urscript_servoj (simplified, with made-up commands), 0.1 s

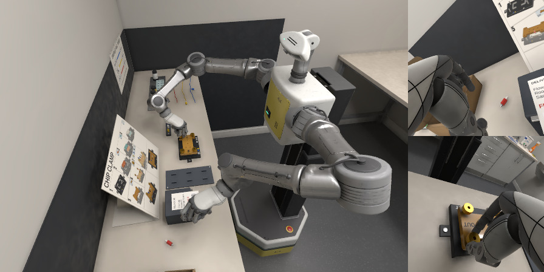R joints 84 45 -95 69 -44 84 63, 588 -124 53, 0 0 -100, -84 55 0, 5, tips 17 37 133, 18 68 134, 7 48 68, -11 46 61. L joints 113 95 -122 128 -144 58 -82, 565 419 143, 32 11 -94, -89 -32 -34, 34, tips 14 -16 125, 16 -86 127, 7 -47 80, -11 -43 71. Torso joints 727. Base. Camera 572 818 891, -9 -73 -67, -99 14 -2
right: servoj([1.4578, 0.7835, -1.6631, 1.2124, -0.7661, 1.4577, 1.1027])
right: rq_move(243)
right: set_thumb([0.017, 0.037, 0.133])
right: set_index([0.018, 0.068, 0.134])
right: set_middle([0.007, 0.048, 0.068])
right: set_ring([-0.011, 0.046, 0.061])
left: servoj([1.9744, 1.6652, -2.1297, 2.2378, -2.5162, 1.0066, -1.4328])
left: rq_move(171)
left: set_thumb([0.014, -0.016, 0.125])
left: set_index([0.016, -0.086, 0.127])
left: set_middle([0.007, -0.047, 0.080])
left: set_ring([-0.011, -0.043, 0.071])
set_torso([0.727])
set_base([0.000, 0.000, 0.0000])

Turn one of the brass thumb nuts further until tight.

right: servoj([1.4577, 0.7893, -1.6614, 1.2243, -0.7630, 1.4460, 1.1217])
right: rq_move(255)
right: set_thumb([0.024, 0.085, 0.102])
right: set_index([0.030, 0.014, 0.097])
right: set_middle([0.007, 0.049, 0.068])
left: servoj([1.9747, 1.6668, -2.1297, 2.2394, -2.5169, 1.0072, -1.4329])
left: set_thumb([0.013, -0.015, 0.125])
left: set_index([0.016, -0.085, 0.126])
left: set_ring([-0.011, -0.043, 0.070])
set_base([0.000, 0.000, -0.0002])
